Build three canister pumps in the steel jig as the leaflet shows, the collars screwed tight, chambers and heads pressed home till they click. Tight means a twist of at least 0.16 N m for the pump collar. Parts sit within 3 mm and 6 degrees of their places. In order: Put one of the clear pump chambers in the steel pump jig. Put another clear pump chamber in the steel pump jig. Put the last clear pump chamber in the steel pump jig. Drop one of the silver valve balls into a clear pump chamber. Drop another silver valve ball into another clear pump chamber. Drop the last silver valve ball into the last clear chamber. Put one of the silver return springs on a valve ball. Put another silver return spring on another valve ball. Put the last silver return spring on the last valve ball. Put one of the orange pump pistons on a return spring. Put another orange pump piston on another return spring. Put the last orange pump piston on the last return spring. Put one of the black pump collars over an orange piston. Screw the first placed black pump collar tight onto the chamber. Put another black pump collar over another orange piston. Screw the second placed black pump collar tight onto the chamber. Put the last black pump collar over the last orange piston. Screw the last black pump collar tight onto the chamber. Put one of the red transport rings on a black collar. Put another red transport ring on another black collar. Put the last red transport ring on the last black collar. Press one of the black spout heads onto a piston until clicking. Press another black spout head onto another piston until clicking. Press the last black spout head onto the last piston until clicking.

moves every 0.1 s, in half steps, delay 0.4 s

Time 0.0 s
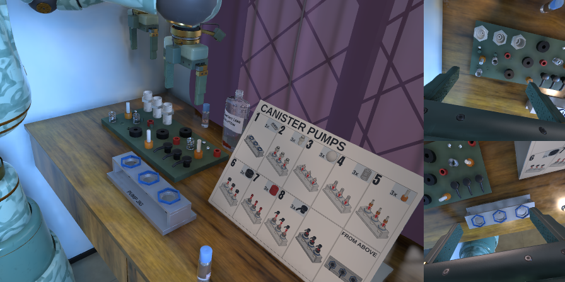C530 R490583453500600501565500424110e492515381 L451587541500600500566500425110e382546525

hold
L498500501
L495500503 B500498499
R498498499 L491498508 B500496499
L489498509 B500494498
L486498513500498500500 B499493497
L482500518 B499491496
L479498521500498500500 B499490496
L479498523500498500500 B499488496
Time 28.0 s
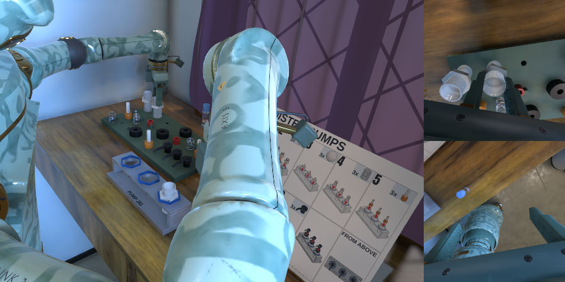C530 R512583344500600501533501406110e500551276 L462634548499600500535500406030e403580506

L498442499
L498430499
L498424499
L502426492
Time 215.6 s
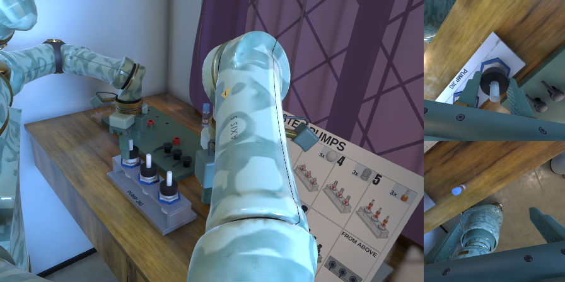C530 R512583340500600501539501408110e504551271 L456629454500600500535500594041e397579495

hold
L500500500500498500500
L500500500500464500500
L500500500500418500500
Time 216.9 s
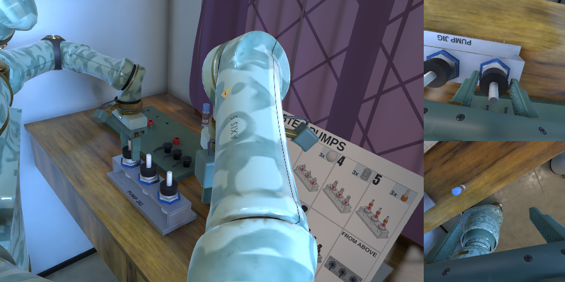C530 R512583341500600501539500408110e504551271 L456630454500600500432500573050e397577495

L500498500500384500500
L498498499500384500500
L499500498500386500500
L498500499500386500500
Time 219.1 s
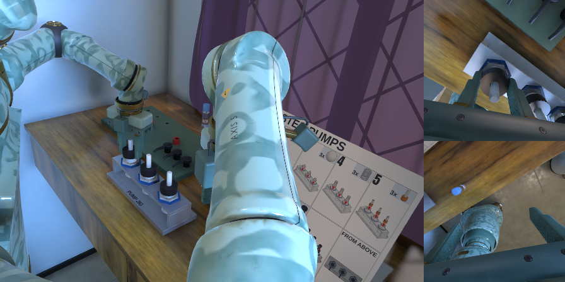C530 R512583340500600501539501408110e504551271 L456630454499600500589501455041e399568496

L500504500500618500500
L500506500500618500500
L500504500500618500500
L500504500499618502500
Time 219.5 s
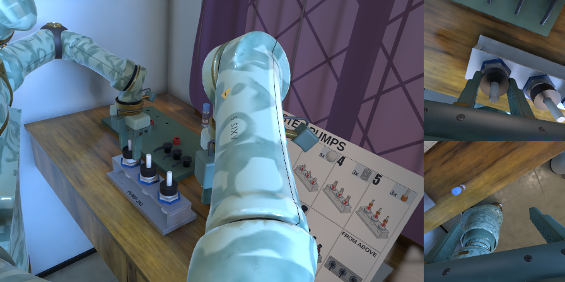C530 R512583340500600501539501408110e504551271 L456630454499600501567501426041e399569496

L500504500498618501500
L500506500498618499500
L500504500498618499500
L500504500500618500500
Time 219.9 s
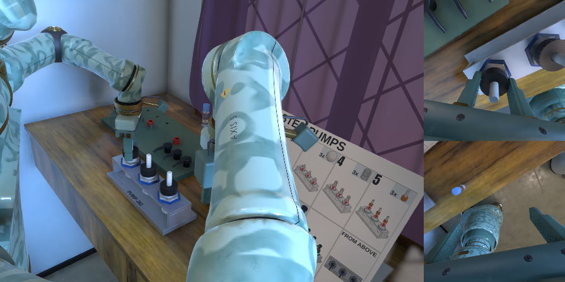C530 R512583340500600501539501408110e504551271 L456630454500600501490501401041e398571496

L498504499500618500500
L498506499500618500500
L498506499500620500500
L498504499499618502500
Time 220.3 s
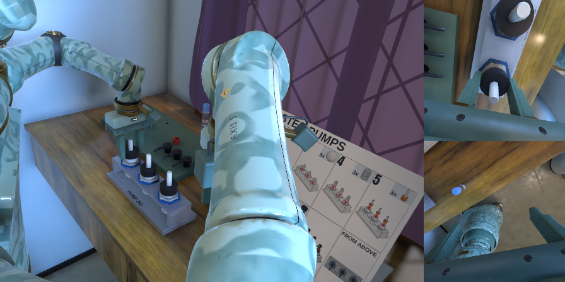C530 R512583340500600501539501408110e504551271 L456630454500600501419501441041e398574496

L498504499499616502500
L499504498498618499500
L498506499498618499500
L498506499498620499500
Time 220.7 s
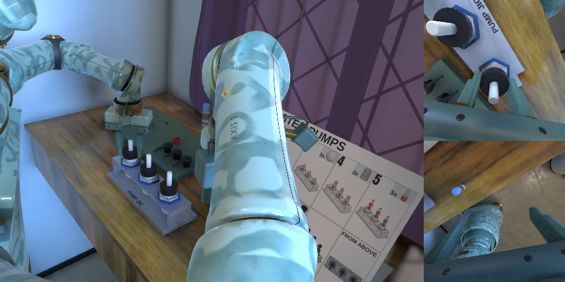C530 R512583340500600501539501408110e504551271 L456630454501600500405501531041e397577495

L498506499500618500500
L498506499498618499500
L498506499498616501500
L498504499499580502500
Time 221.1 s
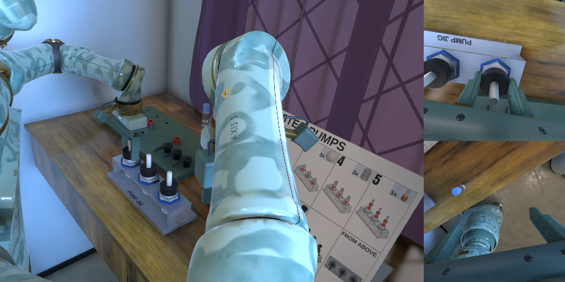C530 R512583340500600501539501408110e504551271 L456631454501600499459501591041e396580495

L498504499500536500500
hold
hold
L498504499498502501510
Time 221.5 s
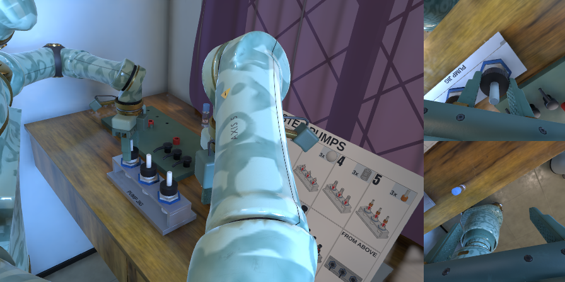C530 R512583340500600501539501408110e504551271 L456631454500600499527501596041e397582495

L498504499498502501509
L498504499500500500500
hold
L500498500500498500500
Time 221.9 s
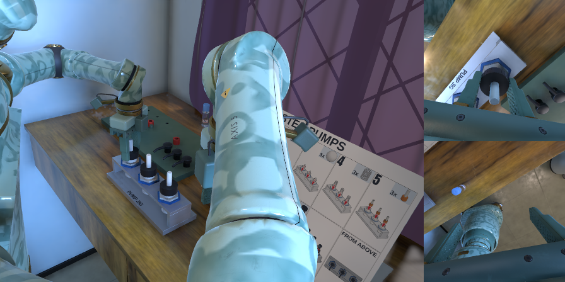C530 R512583340500600501539501408110e504551271 L456631454500600499534501594041e397583495

L500498500500464500500
L500500500501418502500
L498500499501390502500
L500498500499384502500
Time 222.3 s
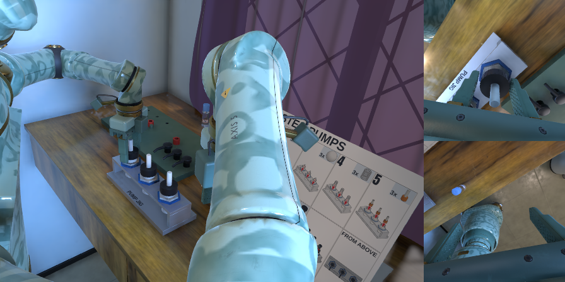C530 R512583341500600501539501408110e504551271 L456631454499600499534502594050e397583495

L500498500500384500500
L498500499501384502500
L498500499501386502500
L501498498499384502500
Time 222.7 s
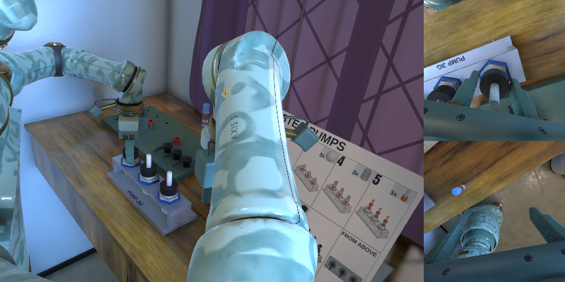C530 R512583341500600501539501408110e504551271 L456631454499600498467501594050e397581495

L500498500499384502500
L500498500501384502500
L498500499501386502500
L498500499501386502500
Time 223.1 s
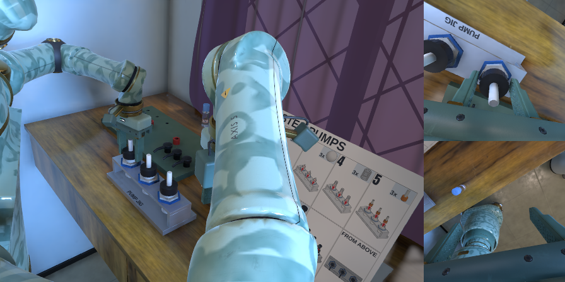C530 R512583341500600501539501408110e504551271 L456631454499600498412500548050e397579495

L500498500501384502500
L500498500501382502500
L500498500499384502500
L498500499499384502500
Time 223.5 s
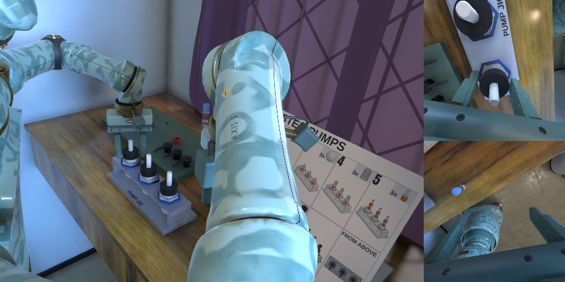C530 R512583341500600501539501408110e504551271 L456631454499600498405499468050e397577495

L498500499499384502500
L500498500501384502500
L500498500501384502500
L499500498502384501500
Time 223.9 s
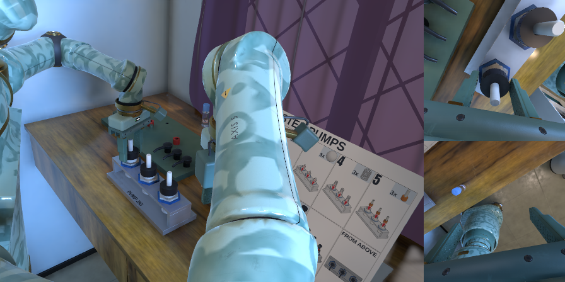C530 R512583341500600501539500408110e504551271 L456631454499600498471498404050e397574496

L498500499500384500500
L500498500499388502485
L500498500499422502500
L500498500502466501500
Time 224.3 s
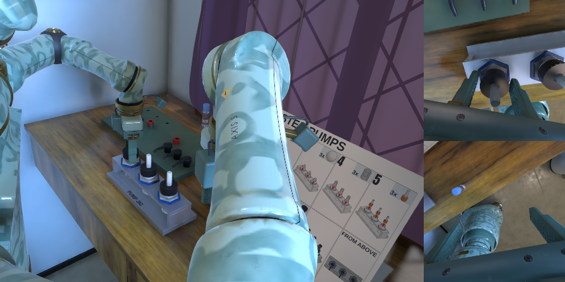C530 R512583341500600501539501408110e504551271 L456631454499600499542499409050e397572496

L498500499502492501500
L498502499
L498504499499500502494
L498506499
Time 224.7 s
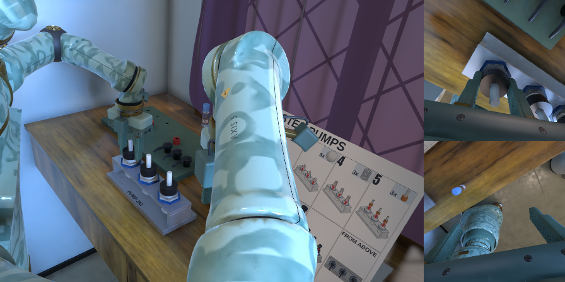C530 R512583341500600501539500408110e504551271 L456631454499600498589500455040e397571496

hold
L498506499500504500500
L498506499500538500500
L500506500500580500500
L500506500500606500500
L500506500499614498500
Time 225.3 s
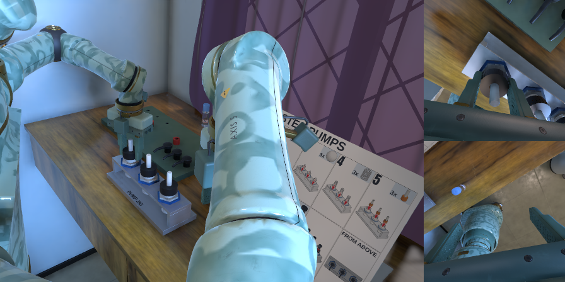C530 R512583340500600501539501408110e504551271 L456631454499600499590500455040e397571496

L498504499499616498500
L498504499499616498500
L498504499498614499500
L498504499498614499500
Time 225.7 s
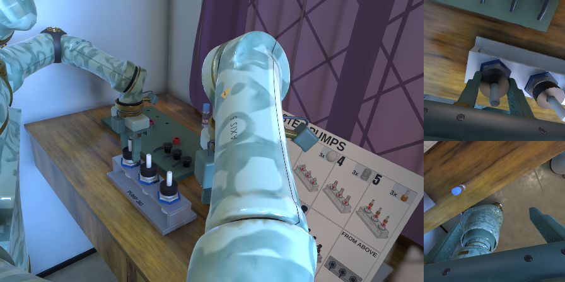C530 R512583340500600501539501408110e504551271 L456631454499600499560500420040e398572496

L498506499498616499500
L500506500498616499500
L500504500498614499500
L500504500498614499500
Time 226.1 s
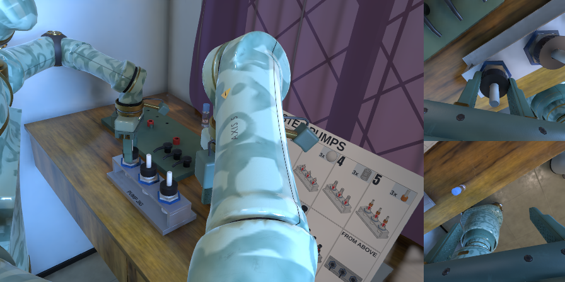C530 R512583340500600501539501408110e504551271 L456631454499600499484499401040e398574496

L500504500498614499500
L500506500499614498500
L500506500499614498500
L500504500501614498500
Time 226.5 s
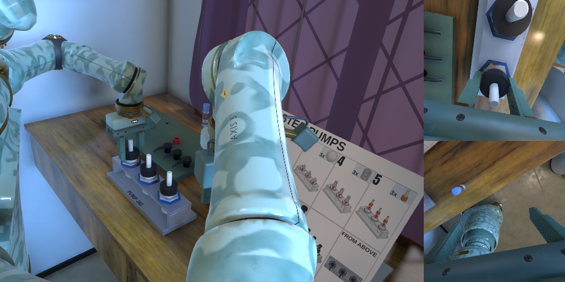C530 R512583340500600501539501408110e504551271 L456632454499600500417499444040e398577495

L500504500501616498500
L500504500499616498500
L500504500499614498500
L500504500498616499500
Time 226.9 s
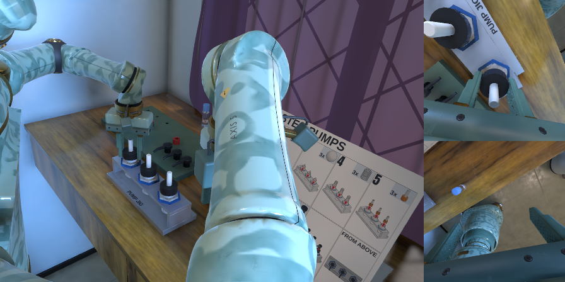C530 R512583340500600501539501408110e504551271 L456632454499600500402500521040e397580495

L500504500498616499500
L500504500498612499500
L500504500498576499500
L501504498498534499500
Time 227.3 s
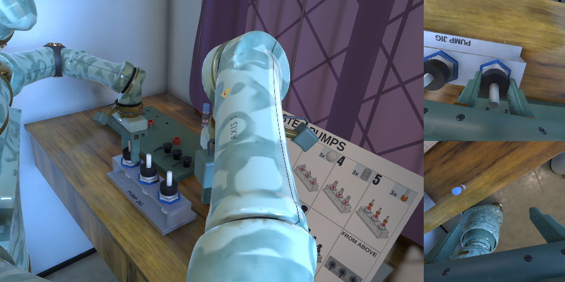C530 R512583340500600501539501408110e504551271 L456632454500600500448500585040e397582495

hold
hold
L501504498498524499500
L500504500498548499500
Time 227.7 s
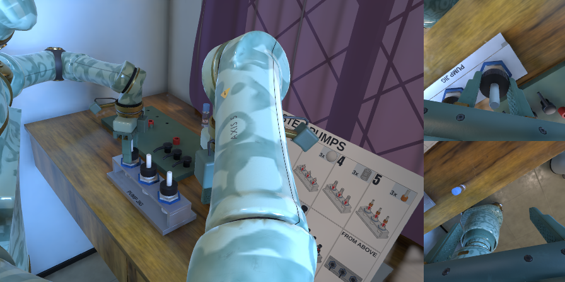C530 R512583340500600501539501408110e504551271 L456632454499600500519500598040e397585494

L501504498498558499500
L501504498498554499500
L501504498498536499500
hold
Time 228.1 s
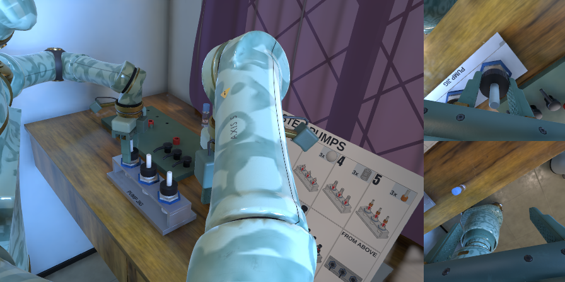C530 R512583340500600501539501408110e504551271 L456632454499600500531500595040e397586494

hold
hold
L500504500498528499500
L500504500498550499500
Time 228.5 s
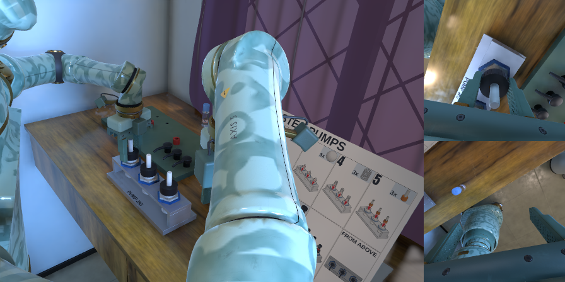C530 R512583341500600501539501408110e504551271 L456632454499600500558501582040e397587494

L500504500500540500500
L500504500500518500500
hold
hold
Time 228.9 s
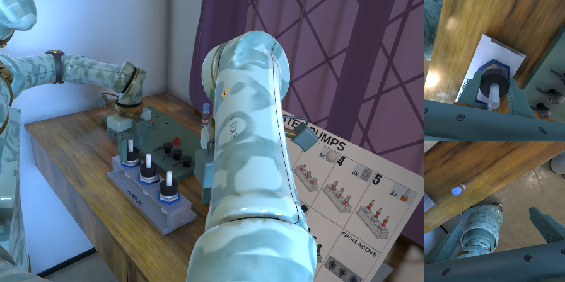C530 R512583340500600501539501408110e504551271 L456632454499600499567501574040e397587494

L500500500500500500500
hold
hold
hold
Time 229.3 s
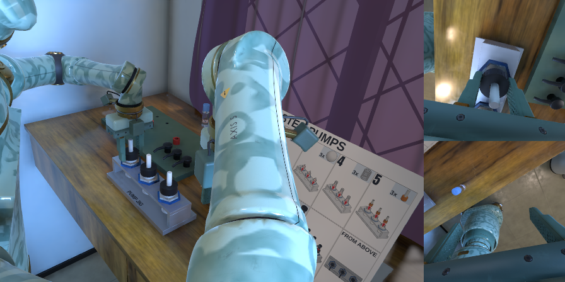C530 R512583340500600501539501408110e504551271 L456632454499600499575501566040e397588494

L500500500500500500514
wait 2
L498488499500502500500
L498474499
L498456499
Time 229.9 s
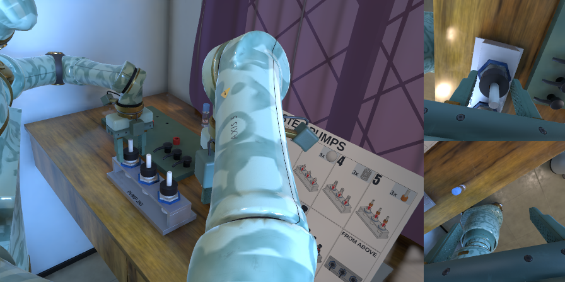C530 R512583341500600501539501408110e504551271 L456632454499600499575501566054e397588494

L500442500
L500434500
L499434502
L509448519500492500500
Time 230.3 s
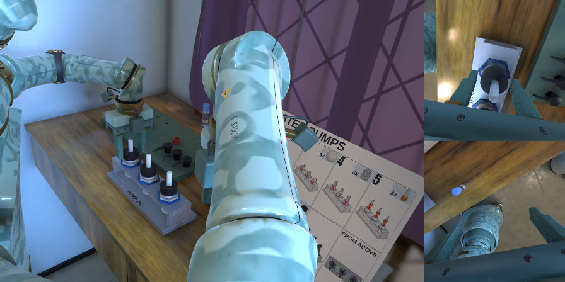C530 R512583341500600501539500408110e504551271 L456629454499600499576501565054e398586494

L522464540500478500500
L523482542500456500500
L519494535500434500481
L514504529500422500500
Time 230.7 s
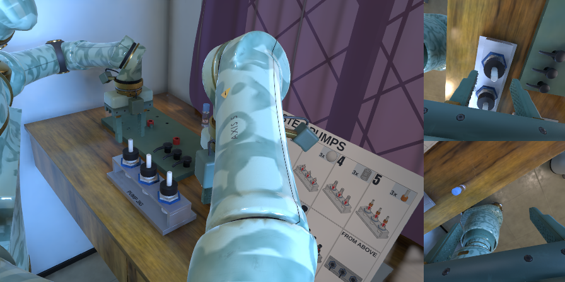C530 R512583340500600501539501408110e504551271 L457615455500600499574501567054e400578495

L516506530502420501500
L520510537502420501500
L526512545501420498500
L527514550501420498500
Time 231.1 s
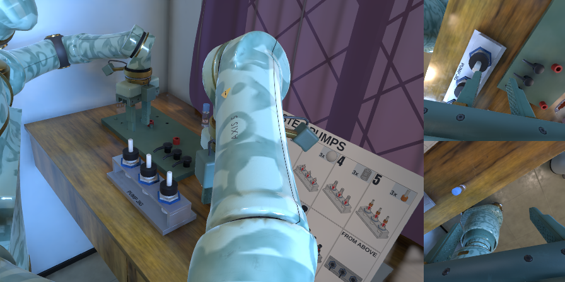C530 R512583341500600501539500408110e504551271 L461612462500600499547501588035e399576495

L527514550502422501500
L526516547502422501500
L526518547501420498500
L525520549501420498500
